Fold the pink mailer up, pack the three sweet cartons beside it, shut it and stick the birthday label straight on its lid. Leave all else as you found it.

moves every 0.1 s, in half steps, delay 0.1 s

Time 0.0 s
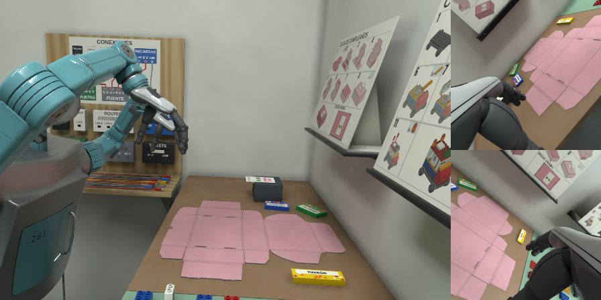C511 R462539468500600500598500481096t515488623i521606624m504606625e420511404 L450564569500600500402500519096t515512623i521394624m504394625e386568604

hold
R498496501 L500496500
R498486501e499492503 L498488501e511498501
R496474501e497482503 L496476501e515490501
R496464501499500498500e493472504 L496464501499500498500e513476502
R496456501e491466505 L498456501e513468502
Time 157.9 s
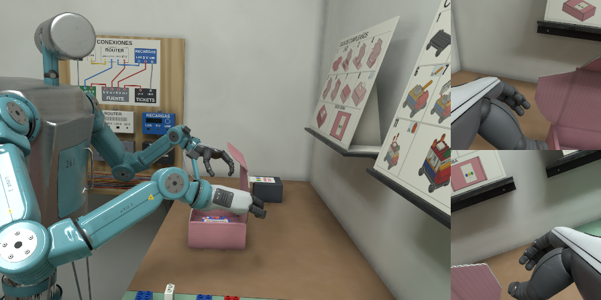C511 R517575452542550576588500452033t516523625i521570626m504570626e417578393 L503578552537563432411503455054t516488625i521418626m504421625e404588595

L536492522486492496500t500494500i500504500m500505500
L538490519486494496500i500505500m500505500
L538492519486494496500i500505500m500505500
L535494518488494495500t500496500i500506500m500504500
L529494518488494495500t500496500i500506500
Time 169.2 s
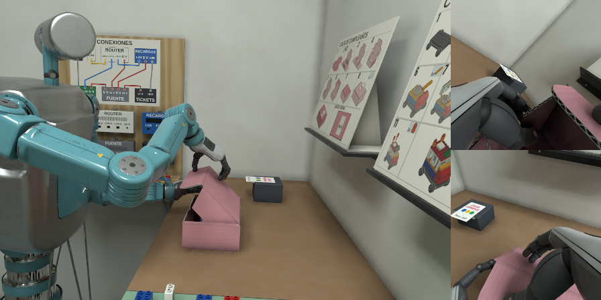C511 R490571520487585551598518494069t515505624i521588625m504588625e451554432 L495589532592504460460500408021t515471624i521436625m504435625e380604563

L441498504t500501500i500499500m500499500
L435496525t500504500i500496500m500496500
L453490557t500501500i500499500m500499500e453488555
L482486569506502506500t500503500i500497500m500497500e483486571
L505480561518504515500e512486570
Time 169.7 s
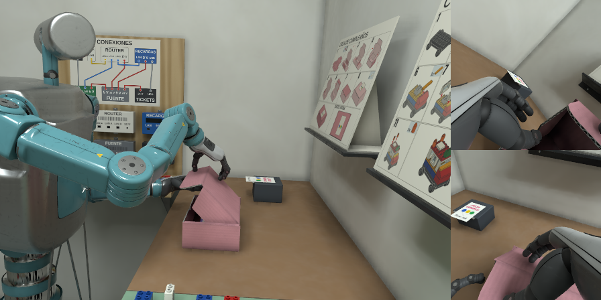C511 R490571520487585551598518494068t515505624i521588625m504588625e451554432 L482588541592505460460501408026t515474624i521433625m504433625e368601573

L523474539529506524500e546486563
L532472515540508533500e579486556
L538472500546512538500e599480548
Rt500501500 L539474496548516539500e608474541
L539472498546520540500
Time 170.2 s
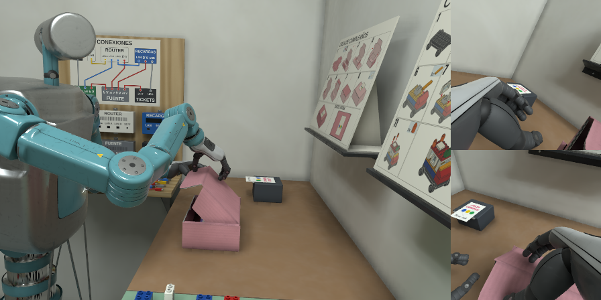C511 R490571520487585551598518494068t515505624i521588625m504588625e451554432 L489582547582542460450517415030t515475624i521431625m504431625e389596588

L539474498545524540500
L541474497544528538500
L541474497543532535500
L542474499540536533500
Rt499501500 L541476497538540532500
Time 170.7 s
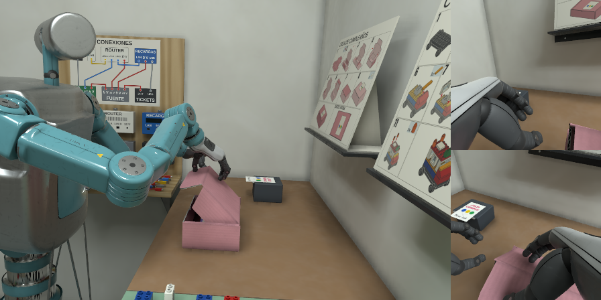C511 R490571520487585551598518494068t515505624i521588625m504588625e451554432 L499577547552580470424526441030t515476624i521431625m504431625e416583594

L540482493535544529500
L537492492531548526500
L534504489528550522500
L531516484527554519500
L527526481523556514500
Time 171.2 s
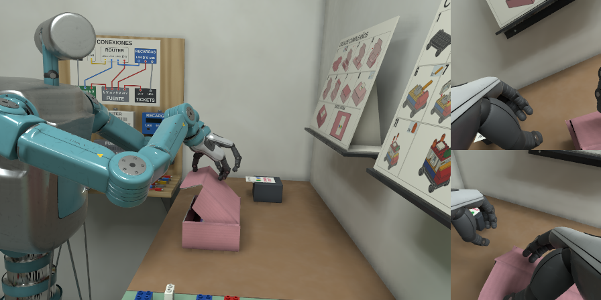C511 R490571520487585551598518494068t515505624i521588625m504588625e451554432 L508575545519597483402517486030t515476624i521431625m504431625e430569595

L525530481520558510500
L524532482518558505500
L524530482515558500500
L521532481511560496500
L522530482510562491500
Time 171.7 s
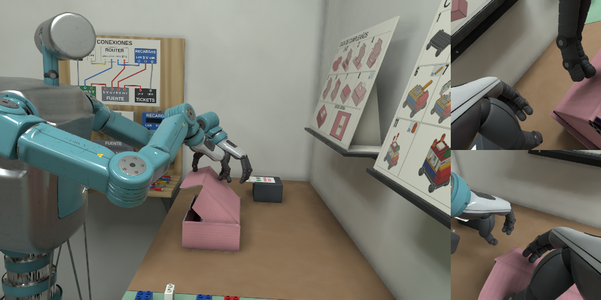C511 R490571520487585551598518494068t515505624i521588625m504588625e451554432 L514583541507600494409509541030t515476624i521431625m504431625e435564592

L520532483506560486500
L520530483505558482500
L518530486503556476500
L517530486500556473500
L515532487498554469500
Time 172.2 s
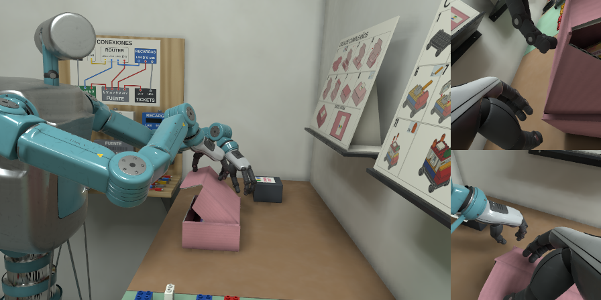C511 R490571520487585551598518494068t515505624i521588625m504588625e451554432 L520592536519598492446517583030t515476624i521431625m504431625e436564589

Rt500501500 L517530488495554466500
L508528487496544470500
L497524484498530480500
L491516486498518488500
hold
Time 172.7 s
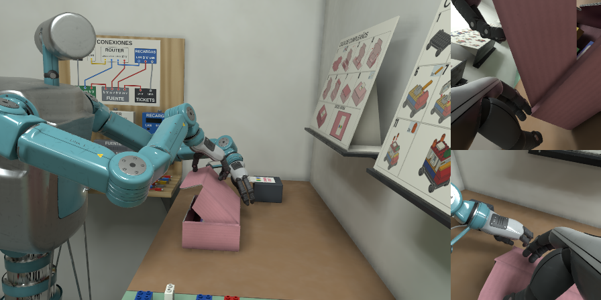C511 R490571520487585551598518494068t515505624i521588625m504588625e451554432 L522598532537590478487528595030t515476624i521431625m504431625e437568584

hold
hold
hold
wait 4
L492504496
R500504500499500496500 L487506492
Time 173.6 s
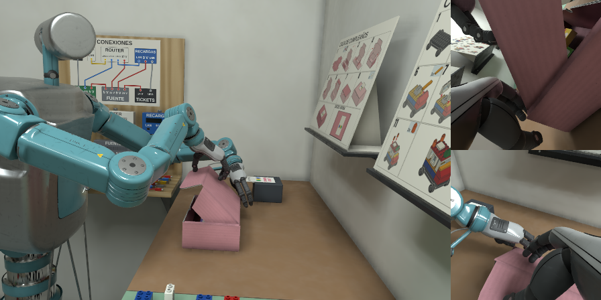C511 R490571520487585551598518494068t515505624i521588625m504588625e451554432 L521599531537590477489529595030t515476624i521431625m504431625e436568585

R501514502495500485500 L489504493
R504528501493500473500
R515536500495500478500
R523540499t499502501
R516544499497500490500
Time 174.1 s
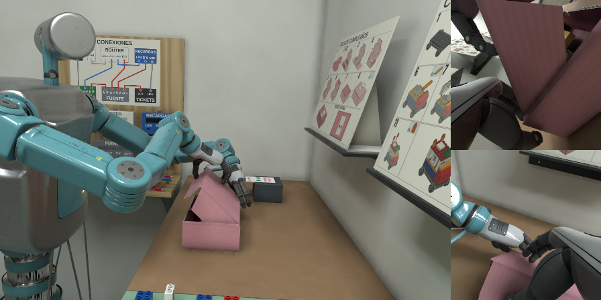C511 R493577520498588548600505494072t515502624i521588625m504588625e450558431 L520599530538590478489529595030t515476624i521431625m504431625e435569585

R502544499496500480500t499506501 Li501499500
R489544499495500470500t499509501e485528486
R484540501495502466500t499510501e483528487
R479534500496502470500t500508501i500496500m500497500
R481526500498500480500t500514500i500491500m500494499 L501500502
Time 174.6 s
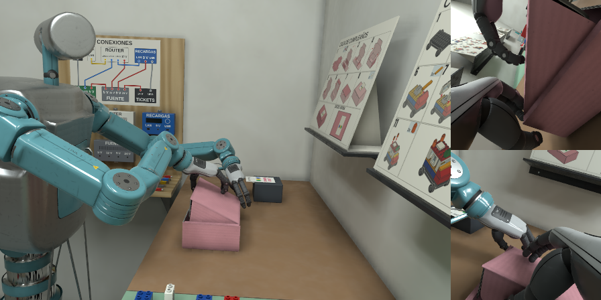C511 R490587520520587544598481494073t515501625i521588625m505590626e446565428 L520599530538590477488529595030t515476624i521431625m504431625e435569585

R492514501501500504500t500514500i500490500m500491499 L506490513
R498506501502500527500t500511500i500495500m499492499 L512476525500498500500
R496510499503500537500t500507500i500502500m499493500 L517456541493486498500i500501500
R487522500504500539500t500502500i500508500m499495500 L516442549484474497500t500499500i500502500m500501500
R490528501505500534500t501499500i500510500m499496501 L510438551477460495500t501496500
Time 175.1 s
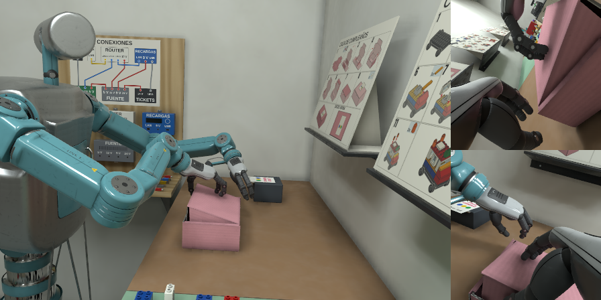C511 R488588520505588547600497494071t515504625i521583625m506596625e446565429 L523591538541588476480534592030t515476624i522431625m504431625e434567589

R492522502504500526500i500508500m498494501 L505440553473450494500t500498500m500502500e449516558
R496500501503500516500 L501456563468446493500t500497500i500502500
R496482495501498508500t500501500i500500499m499496501e509484495 L502474571468446493500t500494498i499504499m500503499
R495472472497490499500t500503500i500498500m499499500e506478467 L504490578468446493500t500499500i499500500m500501500
R490470442493480492500t500509500i500493500m500499500 L506498582468446493500t500501500i500499500
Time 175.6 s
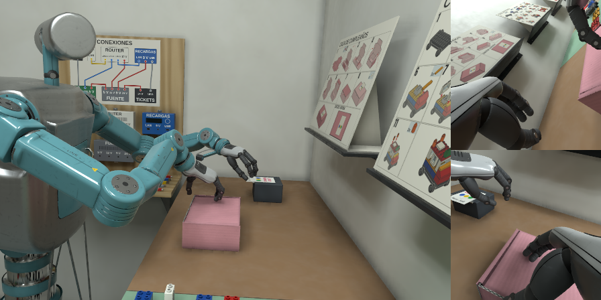C511 R486587518494588547600508497070t515505625i521589625m504590626e447563426 L525580556557579478444557559020t515470623i521435625m504434625e419573602

R484478417489472487500t500501500i500497501m500498500 L506504582470444493500t500499500i500501500m500501500
R483488401488466483500t500503500i500496500 L506508582470446493500t500501500i500501500m500501500
R480492393488462483500t500512499i500491499m500493499 L504512570475454493500t500498500
R480492391486462483500t500503500i500496500m500496500e454466384 L503514554482464497500t501495499i500503499m500502499
R478492394486462483500t500502500i500498500m500495500e446458391 L503510528489480499500t500501500i500500501m500501500
